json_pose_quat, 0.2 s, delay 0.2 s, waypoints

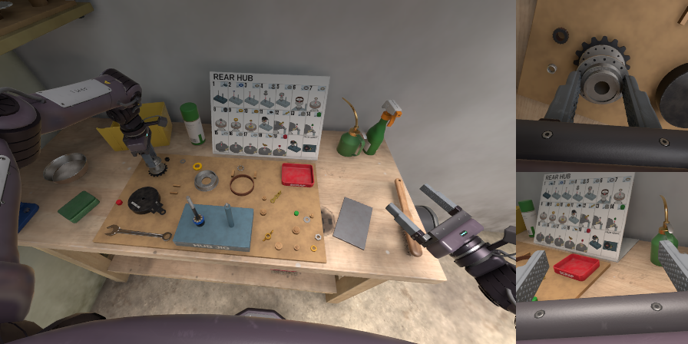R 418 -336 207, 86 52 0, 52 -86 0, 110. L 606 424 82, 0 0 -100, -95 -31 0, 41. Base. Camera 131 5 629, 63 5 -78, 8 -100 0
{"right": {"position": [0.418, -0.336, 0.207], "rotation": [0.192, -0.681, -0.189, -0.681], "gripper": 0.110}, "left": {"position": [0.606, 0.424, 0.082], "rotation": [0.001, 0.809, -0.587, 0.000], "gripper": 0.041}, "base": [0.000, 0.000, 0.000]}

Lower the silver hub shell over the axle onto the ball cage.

{"left": {"position": [0.606, 0.424, 0.097], "rotation": [0.000, 0.810, -0.587, -0.001], "gripper": 0.035}}
